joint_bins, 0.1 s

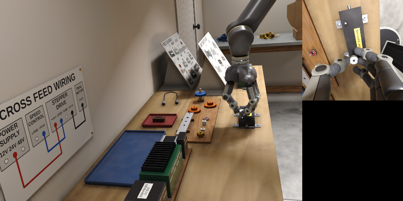R joints 55 50 51 127 -82 46 -154, 468 -70 71, 0 0 -100, -99 -16 0, 20, tips 0 -19 175, 30 12 176, 0 24 179, -30 12 176. Torso joints 880. Base. Camera -36 990 520, 64 -70 -32, -76 -64 -11

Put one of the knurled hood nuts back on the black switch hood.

127 129 127 128 127 127 129 8 128 128 128 128 128 128 128 128 128 128 128 128 128 128 128 128
